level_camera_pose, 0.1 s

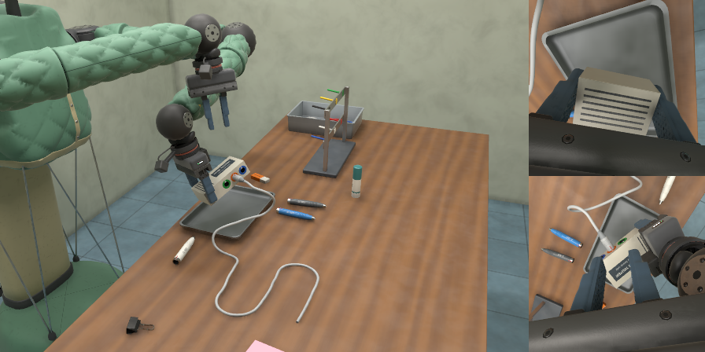R -114 439 1159, 14 98 -14, -96 10 -27, 26. L -161 638 1171, 29 96 0, -57 17 81, 70. Camera 1530, 0 45 89, 100 1 0
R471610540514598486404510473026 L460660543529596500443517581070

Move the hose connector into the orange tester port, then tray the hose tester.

R471599540514598486404509473026 L461661542516599497433513573060
